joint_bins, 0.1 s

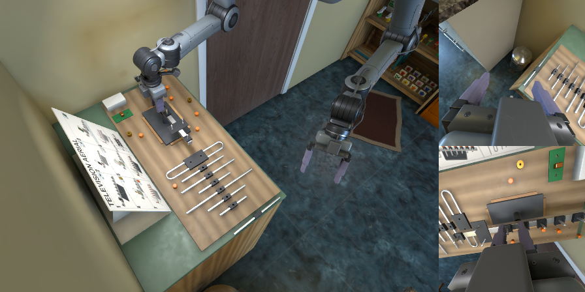R joints -8 -1 10 104 9 -97 5, 379 -320 156, 0 0 -100, -39 -92 0, 28. L joints -33 16 -6 124 12 -51 16, 372 297 207, 64 11 -76, 17 -98 0, 94. Torso joints 653. Base. Camera 881 197 967, -48 -24 -84, -50 87 4

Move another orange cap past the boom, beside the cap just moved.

140 129 133 111 127 133 125 76 128 128 128 128 128 128 128 255 128 128 128 128
